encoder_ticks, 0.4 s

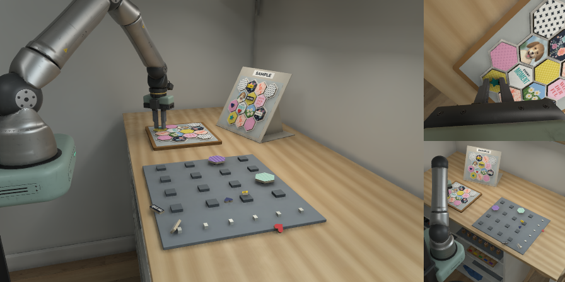R joints -34 43 13 97 -13 42 -1, 440 375 853, 0 0 -100, 81 -59 0, 21. Torso joints 514. Camera 264 -940 1230, 27 91 -32, 96 -29 0
1661,2532,2191,3150,1904,2524,2032,21,514

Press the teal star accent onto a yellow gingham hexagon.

1662,2533,2190,3152,1903,2520,2032,12,514
